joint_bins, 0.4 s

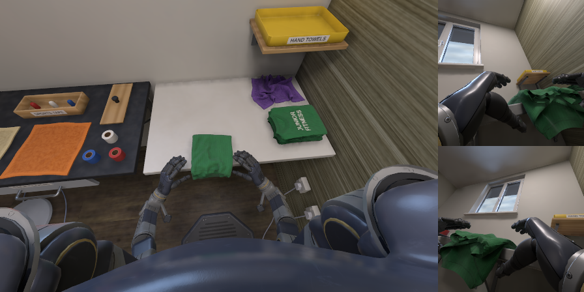R joints -11 -6 29 45 130 -97 -132, 368 -109 807, 60 79 -15, 24 0 97, 96, tips 15 -12 123, 21 106 124, 4 106 125, -12 106 121, -28 104 102. L joints -1 -5 21 46 127 -98 -130, 368 111 811, 60 -79 -15, -24 0 -97, 96, tips 15 13 123, 21 -106 124, 4 -106 126, -12 -107 122, -28 -104 102. Torso joints 620. Base. Head -6 60. Camera 98 -7 1464, 50 -5 -87, -11 -99 0

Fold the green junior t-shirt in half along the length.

122 134 115 121 139 138 118 255 128 128 128 128 128 128 128 128 128 128 128 128 128 128 128 121 133 114 120 141 139 116 255 128 128 128 128 128 128 128 128 128 128 128 128 128 128 128 128 128 128 128 128 128
